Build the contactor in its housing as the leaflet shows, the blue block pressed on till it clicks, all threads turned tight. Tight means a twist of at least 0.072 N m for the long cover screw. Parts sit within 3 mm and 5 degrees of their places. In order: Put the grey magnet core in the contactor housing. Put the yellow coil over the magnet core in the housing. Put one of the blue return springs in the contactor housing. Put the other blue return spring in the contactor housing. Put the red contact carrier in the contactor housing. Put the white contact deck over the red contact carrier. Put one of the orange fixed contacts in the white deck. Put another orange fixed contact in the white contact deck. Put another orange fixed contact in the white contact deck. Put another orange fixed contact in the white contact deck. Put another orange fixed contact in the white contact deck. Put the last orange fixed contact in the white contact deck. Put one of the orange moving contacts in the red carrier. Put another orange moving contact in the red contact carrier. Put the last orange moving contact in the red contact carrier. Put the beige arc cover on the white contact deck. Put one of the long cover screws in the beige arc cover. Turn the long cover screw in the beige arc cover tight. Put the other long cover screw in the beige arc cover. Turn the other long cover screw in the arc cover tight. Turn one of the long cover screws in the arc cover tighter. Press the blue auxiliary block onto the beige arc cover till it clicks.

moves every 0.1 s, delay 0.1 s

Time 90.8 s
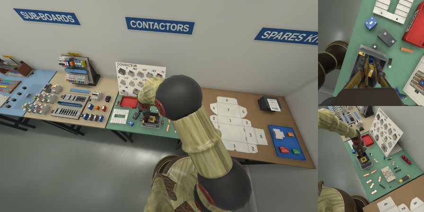C562 R478705341496600500473499596014e515554286

R499504499
R499504499
R499503499
hold
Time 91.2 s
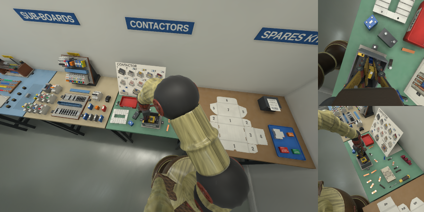C562 R477708341496600500473499596014e514556287

hold
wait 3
R499500498500500501510
R499500498500500501504
hold
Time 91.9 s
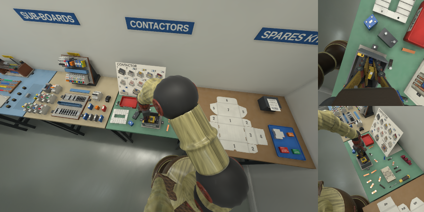C562 R477709341496600500473499596014e514556288

hold
hold
hold
hold
